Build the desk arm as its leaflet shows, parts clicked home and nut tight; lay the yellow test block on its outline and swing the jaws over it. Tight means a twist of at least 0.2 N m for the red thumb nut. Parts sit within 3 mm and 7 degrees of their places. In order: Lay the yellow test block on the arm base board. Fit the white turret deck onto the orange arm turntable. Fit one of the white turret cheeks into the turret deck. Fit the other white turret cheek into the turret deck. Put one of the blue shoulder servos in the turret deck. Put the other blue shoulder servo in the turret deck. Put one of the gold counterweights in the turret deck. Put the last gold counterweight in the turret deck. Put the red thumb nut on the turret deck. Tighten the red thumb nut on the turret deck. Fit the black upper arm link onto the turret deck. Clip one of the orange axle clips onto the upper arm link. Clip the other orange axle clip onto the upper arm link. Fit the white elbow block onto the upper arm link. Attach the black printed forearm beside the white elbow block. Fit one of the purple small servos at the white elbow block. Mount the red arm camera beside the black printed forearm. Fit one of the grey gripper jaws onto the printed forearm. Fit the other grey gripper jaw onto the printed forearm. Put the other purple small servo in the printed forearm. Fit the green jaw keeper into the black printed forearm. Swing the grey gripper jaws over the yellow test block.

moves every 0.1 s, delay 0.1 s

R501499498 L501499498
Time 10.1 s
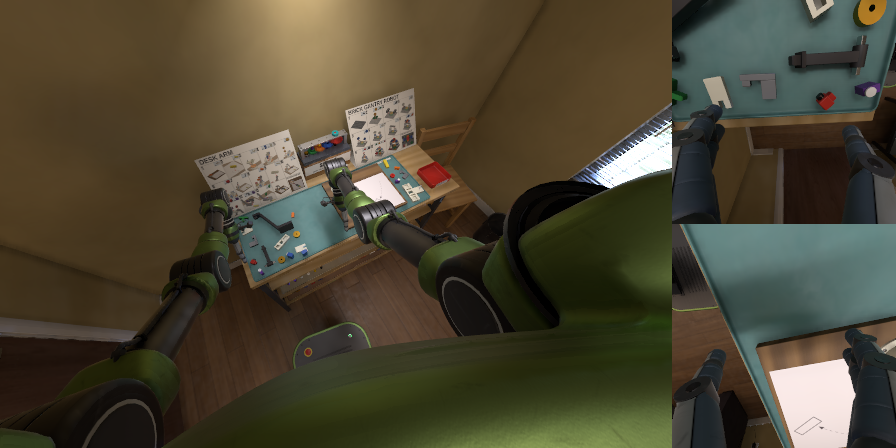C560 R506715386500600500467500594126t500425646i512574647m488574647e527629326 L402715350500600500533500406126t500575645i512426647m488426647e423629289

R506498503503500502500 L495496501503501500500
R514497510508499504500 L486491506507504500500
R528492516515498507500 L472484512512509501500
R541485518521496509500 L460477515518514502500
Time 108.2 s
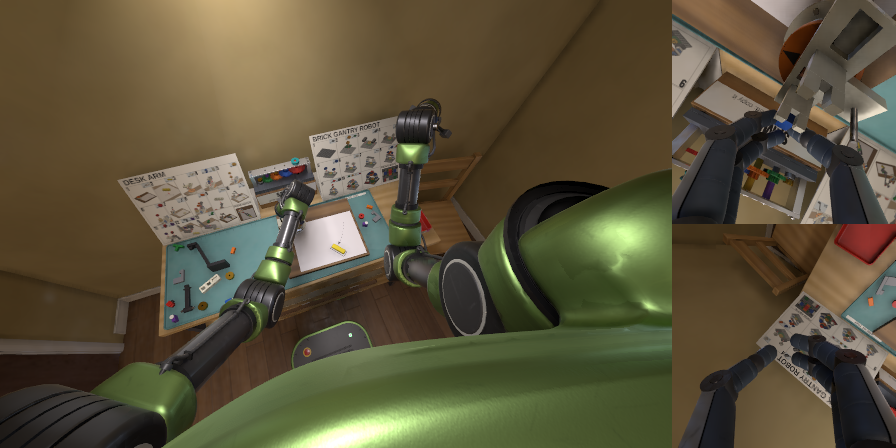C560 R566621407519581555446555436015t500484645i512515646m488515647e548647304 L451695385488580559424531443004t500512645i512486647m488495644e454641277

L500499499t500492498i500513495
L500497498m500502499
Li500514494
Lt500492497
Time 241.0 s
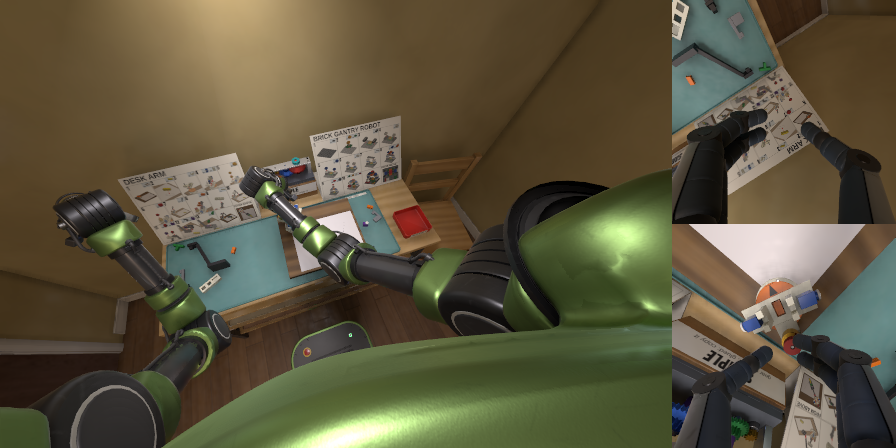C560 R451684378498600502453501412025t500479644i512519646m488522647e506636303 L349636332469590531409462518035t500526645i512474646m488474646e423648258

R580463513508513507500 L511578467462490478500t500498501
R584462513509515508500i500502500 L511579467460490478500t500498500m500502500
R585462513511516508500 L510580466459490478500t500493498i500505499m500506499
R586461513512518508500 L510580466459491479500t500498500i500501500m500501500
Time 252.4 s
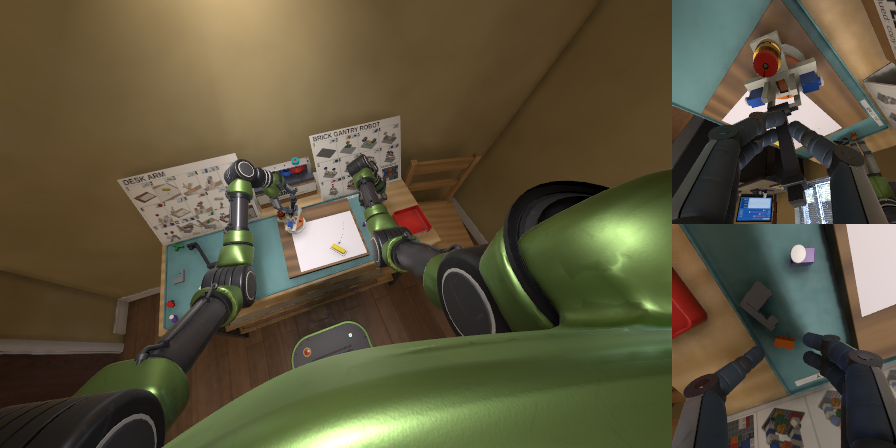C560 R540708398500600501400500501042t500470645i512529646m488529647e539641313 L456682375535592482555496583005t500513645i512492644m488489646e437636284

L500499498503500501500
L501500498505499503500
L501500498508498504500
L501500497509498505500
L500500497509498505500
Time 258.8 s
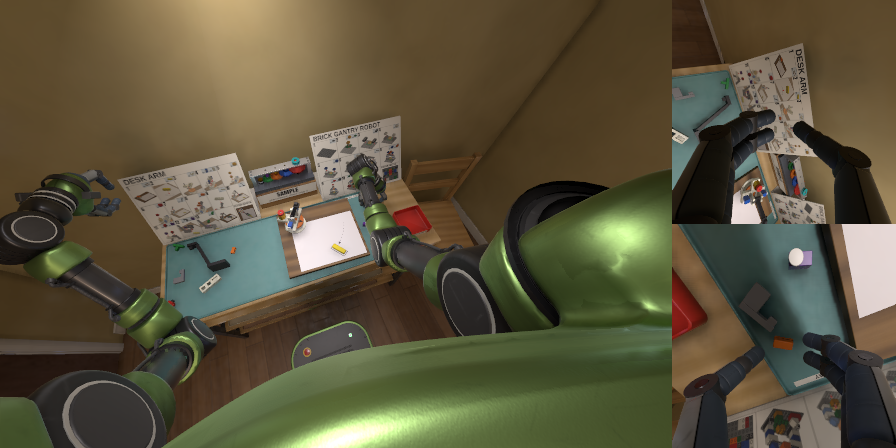C560 R540708398500600500400500501042t500470645i512529646m488529647e539641314 L353617341472576559503439579019t500519645i512482646m488482646e414647254

hold
hold
R501500499
L501500499
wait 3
R501504500t500502500i500498500m500498500 L501499499
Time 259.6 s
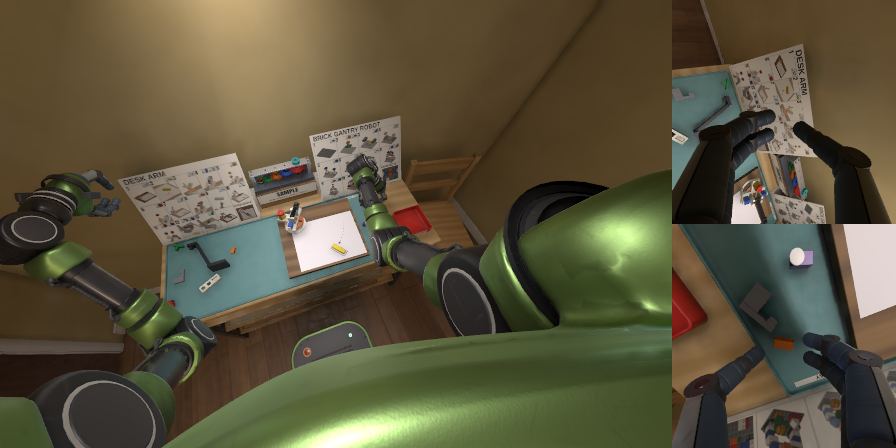C560 R540708398500600500400500501042t500470645i512529646m488529647e539641314 L353617341472576559503439579019t500519645i512482646m488482646e414647254

R501510500500501501500t500504499i500497499m500496499
R502516500t500502500i500498500m500498500
R502520500t500504499i500496499m500496499
R501519500t500500501i500500501m500501500
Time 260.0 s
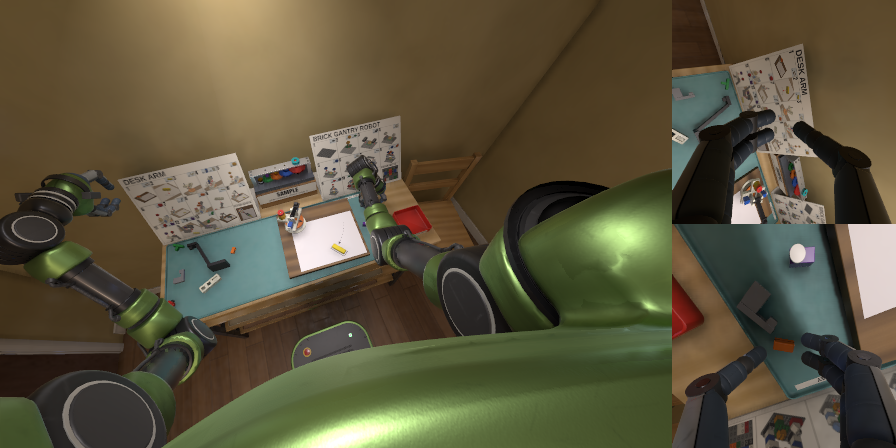C560 R540711398500600499400500502037t500472645i512527646m488526646e539640315 L353617341472576559503439579019t500519645i512482646m488482646e414647254

R501516499501500500500m500501500
R500511499 L501499499
hold
hold
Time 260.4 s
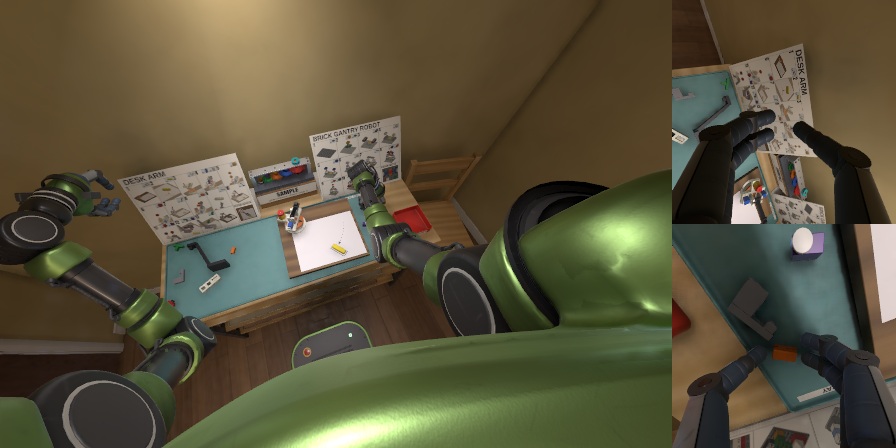C560 R541716398499600500400499502037t500472646i512527647m488526646e539639316 L353617341472576559503439579019t500519645i512482646m488482646e414647254

hold
hold
Rt500505500i500494500m500495500
hold
Rt500505500i500494500
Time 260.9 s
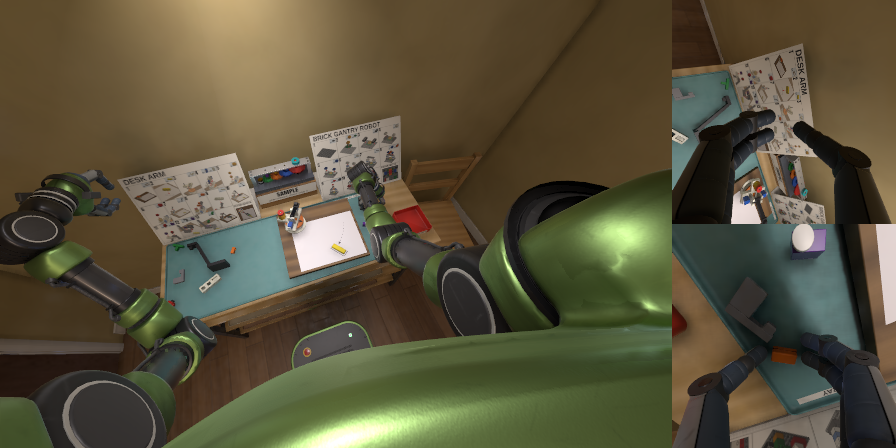C560 R540717398500600500400500502033t500475646i512524647m488524646e539639316 L353617341472576559503439579019t500519645i512482646m488482646e414647254

Rt500505500i500494500m500495500
Rt500505500m500496500
Rt500501499i500498499m500499500
Rt500507497i500495498m500496498
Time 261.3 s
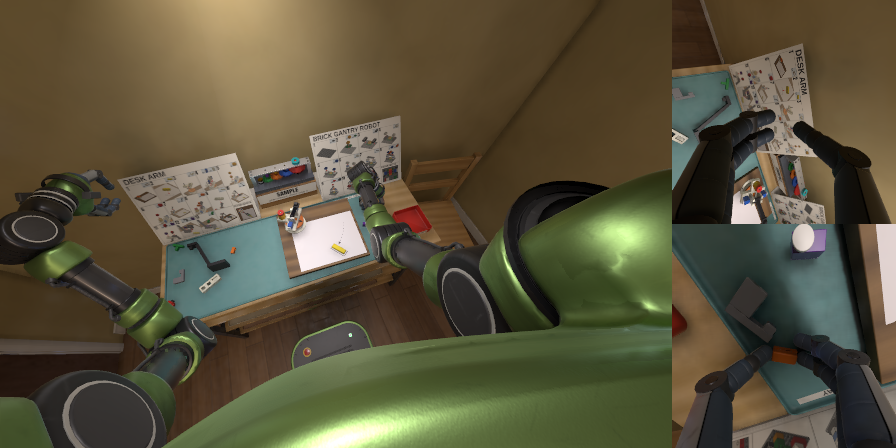C560 R540717398500600500400500502023t500479646i512518647m488521647e539639316 L353617341472576559503439579019t500519645i512482646m488482646e414647254

Rt500512495i500492497m500491497
R501499499t500515494i500490496m500488496
Rt500512496i500492497m500486496
Rm500484495
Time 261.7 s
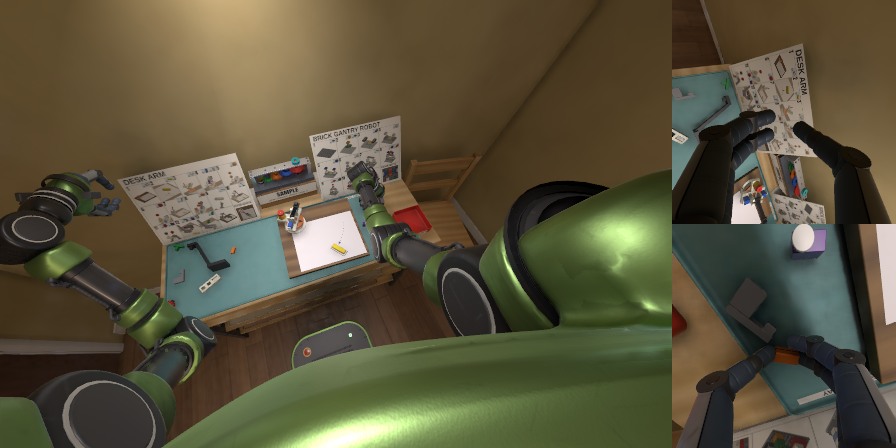C560 R540717398500600500400500502016t500483644i512511644m488522647e539639316 L353617341472576559503439579019t500519645i512482646m488482646e414647254

R501494499m500483494 L504505499
R501486499m500482494 L509515500498500500500
R499476498504503502500t500509497 L518532501495500500500
R497467497511506505500 L528549502491500500500
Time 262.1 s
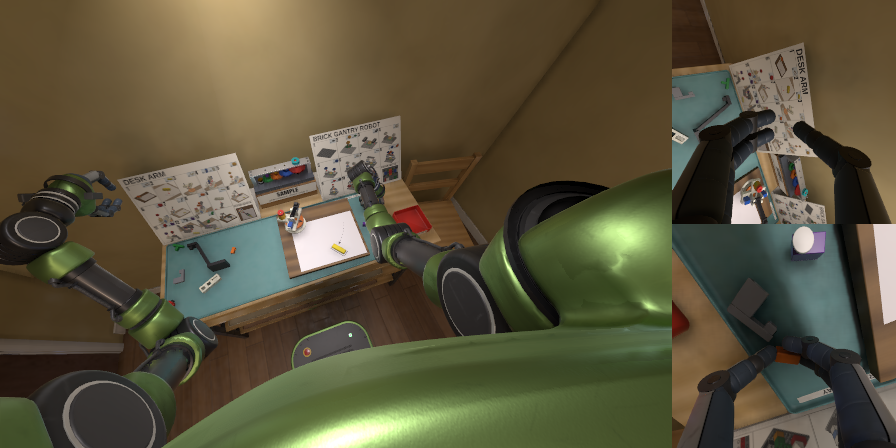C560 R541716398500600500400500502013t500484644i512507642m488522647e539640316 L354618341472576559503439579019t500519645i512482646m488482646e415647253

R494458495520511511500t500508498i500501501m500484495 L537564503486500500500t500503500i500497500m500497500
R491451493529516516500t500507498m500485495 L542572504483501501500
R489445492535521522500 L544576504480503503500t500505500i500495500m500495500
R487444491537525527500t500506498i500502501m500488496 L545578504478504505500i500496500m500496500
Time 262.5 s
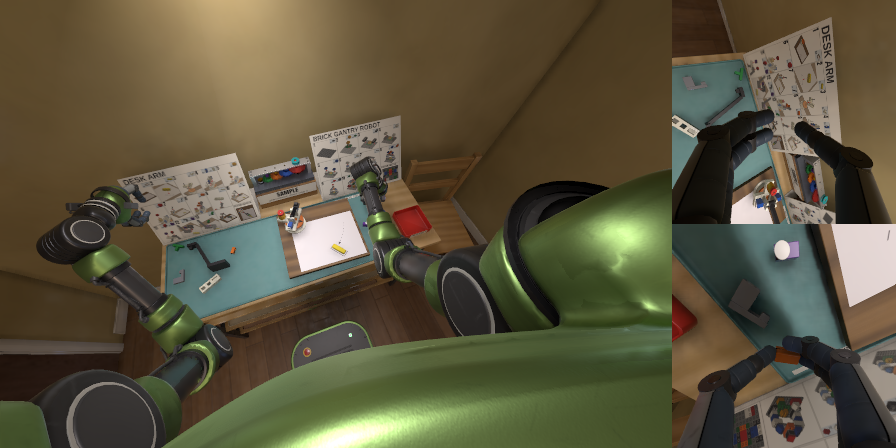C560 R539705398492598517401490511014t500484644i512507643m488522647e542646305 L363636342472582549503449586023t500521645i512480647m488481646e425651249

R487445491536529531500t500505499i500502501m500489497 L545579504476506507500t500505500i500494500m500494500
R486447491534531534500t500504499i500503501m500490497 L545579505475508509500t500504500
R484450492530533536500t500504499 L545579505476509511500t500505500i500495500m500495500
R481453492527533538500t500504499i500502501m500491497 L545580505477511512500
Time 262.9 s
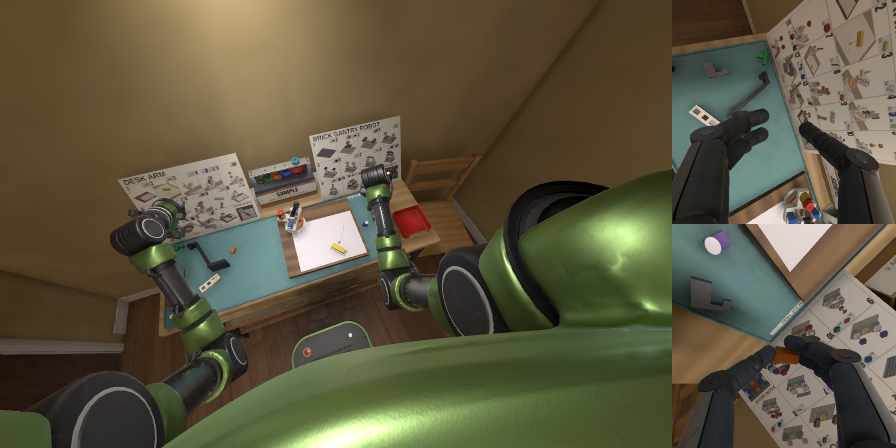C560 R534688397476579557415455527016t500483645i512509644m488522647e545653286 L377660344469590530510472595034t500526645i512475647m488475646e433654245

R477457492522534540500t500503499m500490497 L545580504478512513500
R472462491518535542500 L545579504480512514500
R467467490513536543500i500501500 L539574503483511513500
R462472490508536544500 L530566502487510511500
